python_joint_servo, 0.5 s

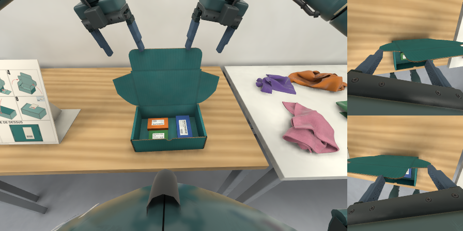R joints 104 29 -77 75 -79 97 -144, 544 -118 309, 13 24 -96, 26 -95 -20, 98. L joints 104 30 -78 77 102 -96 37, 539 118 309, 12 -25 -96, -25 -95 21, 97. Torso joints 348. Base. Head -3 47. Camera 109 -4 477, 69 -3 -73, -5 -100 0
right.servo_j([1.814, 0.510, -1.348, 1.311, -1.377, 1.685, -2.520])
right.gripper.move(0.098)
left.servo_j([1.822, 0.527, -1.363, 1.339, 1.784, -1.670, 0.640])
left.gripper.move(0.097)
torso.move(0.348)
base.move(0.000, 0.000, 0.000)
head.move(-0.048, 0.812)

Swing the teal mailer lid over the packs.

right.servo_j([1.770, 0.672, -1.365, 1.692, -1.359, 1.614, -2.319])
left.servo_j([1.791, 0.688, -1.381, 1.715, 1.806, -1.594, 0.842])
torso.move(0.347)
head.move(-0.051, 0.811)
